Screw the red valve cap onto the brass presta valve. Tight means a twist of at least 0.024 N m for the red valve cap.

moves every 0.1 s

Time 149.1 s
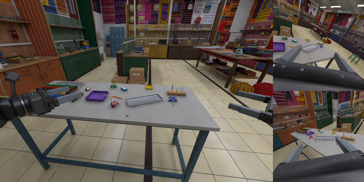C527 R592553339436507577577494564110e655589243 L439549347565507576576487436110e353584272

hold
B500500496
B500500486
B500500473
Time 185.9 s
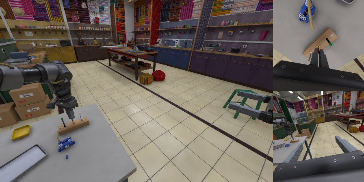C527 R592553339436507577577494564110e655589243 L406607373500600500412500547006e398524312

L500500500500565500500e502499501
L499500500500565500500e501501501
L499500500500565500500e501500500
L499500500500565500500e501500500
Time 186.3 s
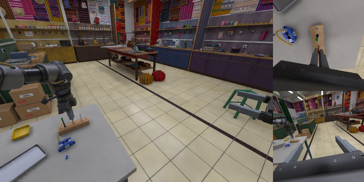C527 R592553339436507577577494564110e655589243 L406607373501600500472500596006e398524312

L499500500501564500500e499500500
L499500500501564500500e499500500
L499500500501564500500e499500500
L499500500500564500500e500501500
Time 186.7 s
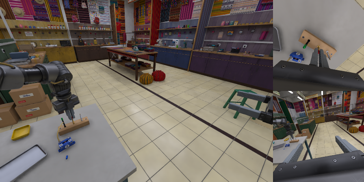C527 R592553339436507577577494564110e655589243 L406607373501600500566500575006e398524312

L499500500500564500500e500501500
L499500500501564500500e500500501
L500500500501564500500e500499500
L500500500501565500500e500499500
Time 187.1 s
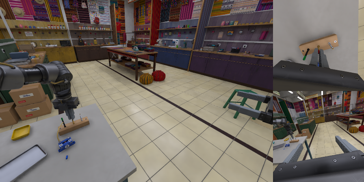C527 R592553339436507577577494564110e655589243 L406607373500600500600500496006e398524312

L500500500500565500500e500500500
L500500500500564500500e500502501
L500500500500564499500e500501501
L500500500500565499500e500500500
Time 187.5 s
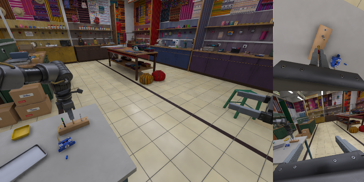C527 R592553339436507577577494564110e655589243 L406607373500600500559500419006e398524312

L500500500500565500500e501499500
L500500500500565500500
L500500500500561500500
L500500500500539500500
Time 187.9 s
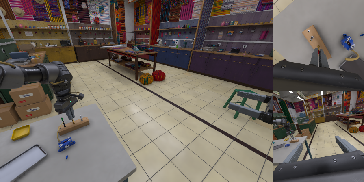C527 R592553339436507577577494564110e655589243 L406607373500600500475500403006e399522312

L500500500500517500500
hold
hold
L500500500500494500514
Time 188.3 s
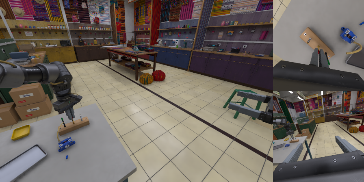C527 R592553339436507577577494564110e655589243 L406607373500600500461500408006e400522312

L500500500500486500508
L500500500500467500500
L500500500500448500500
L500500500500438500500
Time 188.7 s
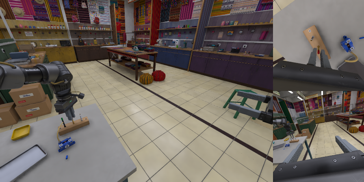C527 R592553339436507577577494564110e655589243 L406607373500600500502500400014e399524312

L500500500500436500500
L500500499500436501500
L499500499500436501500e498504501
L500500500500437500500e500500500
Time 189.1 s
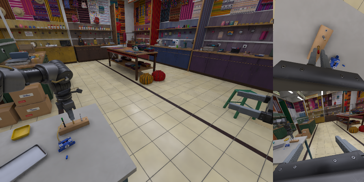C527 R592553339436507577577494564110e655589243 L406607373500600500579500439014e397528313

L500500500500436500500e501498500
L500500500500435500500
L500500500500436500500e500500500
L500500500500436500500e501498500
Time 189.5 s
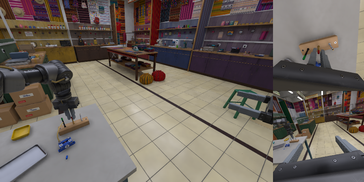C527 R592553339436507577577494564110e655589243 L406607373500600500597500523014e396528313

L501499500500436500500e502498501
L500499500500436500500e500501501
L499500500500435500500e500500500
L499500500500436500500e500499500
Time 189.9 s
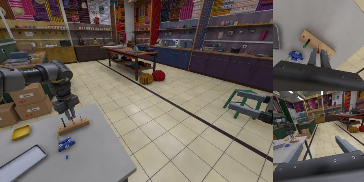C527 R592553339436507577577494564110e655589243 L406607373500600500543500590014e397528313

L500500499499436500500e500500499
L500500499499436500500e501500500
L500500500500436500500e500500500
L500500500500436500500e499501500
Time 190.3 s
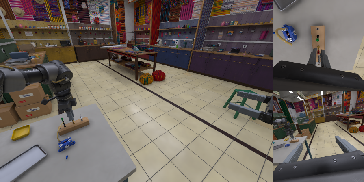C527 R592553339436507577577494564110e655589243 L406607373500600500457500590014e397528313

L500500500500436500500e500500500
L500500500500436500500e500500500
L500500500500435500500e501498500
L500500499500435500500
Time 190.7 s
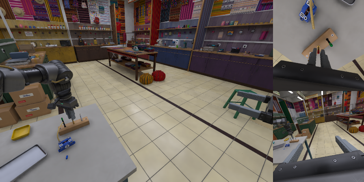C527 R592553339436507577577494564110e655589243 L406607373500600500403500523014e397528313

L500500500500435500500e500501501
L500500500500435500500
L500500500500440500500e500504502
L500500500500460499500
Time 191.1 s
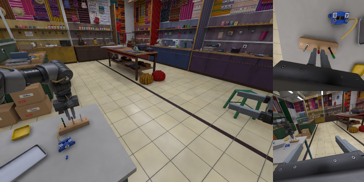C527 R592553339436507577577494564110e655589243 L406608373500600500420500440014e396530313

hold
L500500499500497500500
L500500499
hold
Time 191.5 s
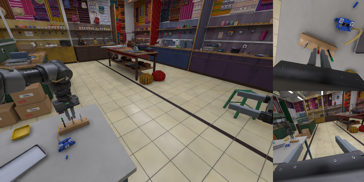C527 R592553339436507577577494564110e655589243 L406607373500600500430500429014e396530313

L500499500500501500486
L500499500500503500500
L500499500500517500500
L500500500500540500500
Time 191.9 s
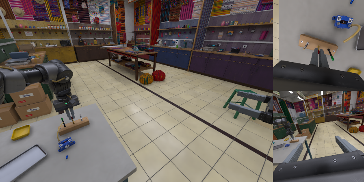C527 R592553339436507577577494564110e655589243 L406607373500600500419500441006e396529313

L500500500500557500500
L500500500500563500500e505487497
L500500500500565500500
L500500500500565500500
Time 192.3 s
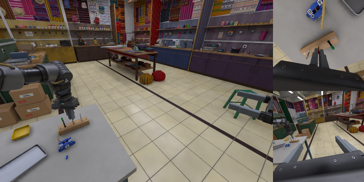C527 R592553339436507577577494564110e655589243 L406607373500600500403500524006e398525312

L500500500500565500500e502496499
L500500500500564500500e500501500
L500500500500565500500e500502501
L500500500500564500500e500501500
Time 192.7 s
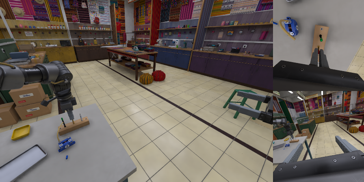C527 R592553339436507577577494564110e655589243 L406607373500600500458500591006e398524312

L500500500500564500500e500501500
L500500500500565500500e499502500
L500500500500565500500
L500500500501565499500e499499500
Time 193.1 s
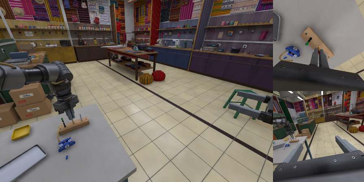C527 R592553339436507577577494564110e655589243 L406607373500600500544500590006e399525312

L500500500501565499500e498500499
L500500500500565500500e498502499
L500500500500564500500e500501500
L500500500500565500500
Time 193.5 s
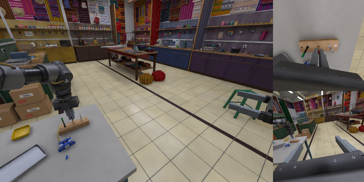C527 R592553339436507577577494564110e655589243 L406607373500600500598500521006e398525312

L500500500500565500500e499499498
L500500500501565500500e498501500
L500500500500564499500e498502500
L500500500500564499500e499501500
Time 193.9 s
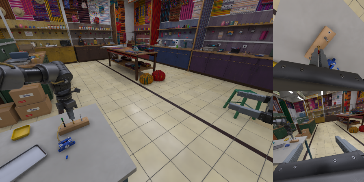C527 R592553339436507577577494564110e655589243 L406607373500600500578500437006e398524312

L500500500500565500500e500500500
L500500500500565500500e500500500
L500500500500565500500
L500500500500565500500e501498499
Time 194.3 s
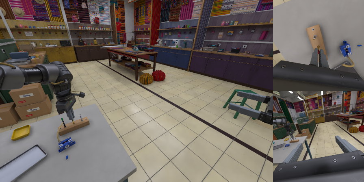C527 R592553339436507577577494564110e655589243 L406608373500600500499500400006e399524312

L500500500500552500500
L500500500500527500500
hold
hold
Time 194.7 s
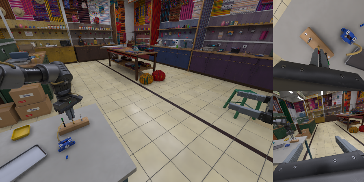C527 R592553339436507577577494564110e655589243 L406607373500600500464500407006e399523312

hold
L500500500500494500515
L500500500500486500508
L500500500500467500500
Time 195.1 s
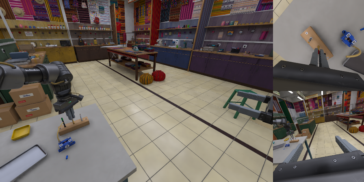C527 R592553339436507577577494564110e655589243 L406607373500600500477500403006e399524312

L500500500500448500500
L500500500500438500500
L500500500500437500500
L499500500500436500500e497506501
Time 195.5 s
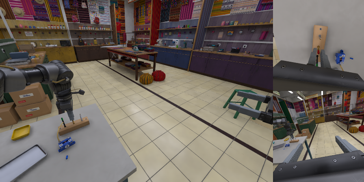C527 R592553339436507577577494564110e655589243 L407607373500600500557500418014e397528313

L499500500500436500500e499500499
L500500500500436500500e500498499
L501500499500436500500e500499500
L500500500500436500500e500499500
